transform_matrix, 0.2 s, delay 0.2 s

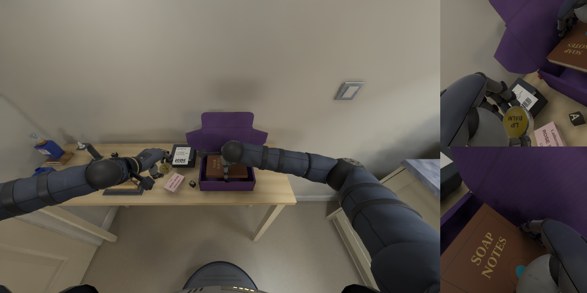R 542 -26 108, -1 0 -100, 100 1 -1, 96, tips 17 -26 116, 22 113 120, 5 113 122, -12 112 119, -28 105 102. L 468 212 181, 24 -10 -97, -90 36 -26, 40, tips 15 -17 124, 22 -72 126, 5 -72 125, -12 -65 122, -28 -67 110. Base. Head 0 46. Camera 131 0 648, 70 0 -72, 0 -100 0
right matrix: -0.005 1.000 -0.007 0.542 1.000 0.005 -0.001 -0.026 -0.001 -0.007 -1.000 0.108; gripper: 0.096; thumb: 0.017 -0.026 0.116; index: 0.022 0.113 0.120; middle: 0.005 0.113 0.122; ring: -0.012 0.112 0.119; little: -0.028 0.105 0.102
left matrix: -0.371 -0.897 0.239 0.468 -0.929 0.358 -0.100 0.212 0.004 -0.259 -0.966 0.181; gripper: 0.040; thumb: 0.015 -0.017 0.124; index: 0.022 -0.072 0.126; middle: 0.005 -0.072 0.125; ring: -0.012 -0.065 0.122; little: -0.028 -0.067 0.110
base: 0.000 0.000 0.000
head: -0.001 0.801

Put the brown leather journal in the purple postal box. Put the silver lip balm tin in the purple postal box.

right matrix: -0.005 1.000 -0.001 0.545 1.000 0.005 0.002 -0.024 0.002 -0.001 -1.000 0.107; thumb: 0.010 -0.009 0.121; index: 0.021 0.088 0.126; middle: 0.005 0.102 0.124; ring: -0.012 0.097 0.123; little: -0.029 0.106 0.101
left matrix: -0.370 -0.899 0.236 0.468 -0.929 0.356 -0.100 0.212 0.006 -0.256 -0.967 0.181; gripper: 0.025; thumb: 0.017 -0.051 0.115; index: 0.020 -0.050 0.119; middle: 0.005 -0.059 0.122; little: -0.027 -0.067 0.110
head: 0.001 0.800
